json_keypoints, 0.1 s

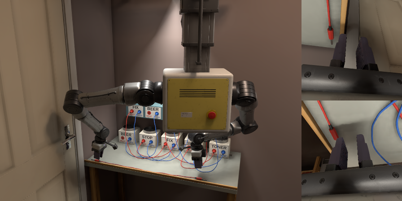R 197 -56 69, -4 -12 -99, 96 -30 0, 21. L 289 561 71, 6 20 -98, -95 31 0, 21. Base. Camera -1231 137 838, 96 6 -26, 6 -100 -1
{"right": {"points": [201.8, -41.3, 188.2, 177.9, -49.5, 69.2, 216.7, -61.6, 69.1]}, "left": {"points": [281.1, 537.1, 188.1, 269.1, 567.0, 70.6, 308.5, 554.2, 70.6]}, "base": [0.0, 0.0, 0.000]}

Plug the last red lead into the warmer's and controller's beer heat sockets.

{"right": {"points": [195.3, -39.9, 182.6, 171.4, -48.2, 63.6, 210.2, -60.2, 63.5]}, "left": {"points": [290.2, 539.1, 184.5, 278.2, 569.0, 67.1, 317.6, 556.1, 67.1]}, "base": [0.1, 0.0, 0.000]}
